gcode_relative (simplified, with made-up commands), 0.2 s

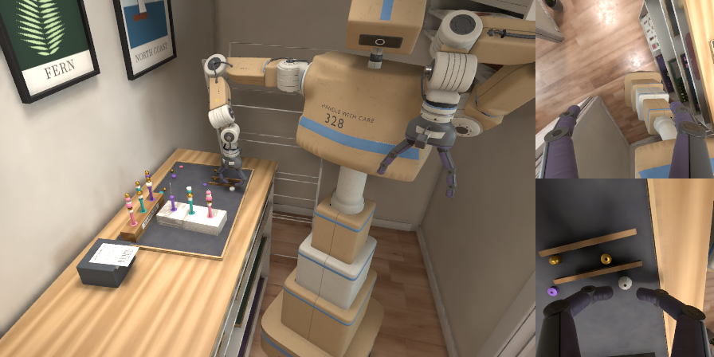R 170 -438 34, 0 0 -100, -19 98 0, 29, tips 0 -23 130, 0 23 130. L 334 236 418, 0 0 -100, 0 -100 0, 126, tips 0 75 146, 0 -74 147. Base. Camera 1030 307 806, -70 -46 -54, -57 82 4

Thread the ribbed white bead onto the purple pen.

T1 G91 G1 X-0.5 Y-0.4 Z-10.8 A0.0 B0.0 C0.0 S29.6
